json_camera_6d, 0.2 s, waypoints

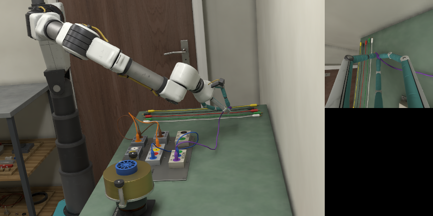R 249 2 1722, 61 39 69, -37 91 -19, 9, tips 0 -15 199, 9 3 198, -8 3 198. Base. Camera 664, -11 -94 -31
{"arm": {"position": [0.249, 0.002, 1.722], "rotation": [0.703, 0.143, -0.696, -0.372, 0.909, -0.189], "gripper": 0.009, "thumb": [0.000, -0.015, 0.199], "index": [0.009, 0.003, 0.198], "middle": [-0.008, 0.003, 0.198]}, "base": [0.000, 0.000, 0.000]}

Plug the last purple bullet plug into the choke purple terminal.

{"arm": {"position": [0.219, -0.017, 1.697], "rotation": [0.421, 0.238, -0.875, -0.497, 0.868, -0.003], "gripper": 0.000, "thumb": [0.000, -0.015, 0.199], "index": [-0.003, 0.001, 0.194], "middle": [0.004, 0.001, 0.194]}, "base": [0.000, 0.000, 0.000]}
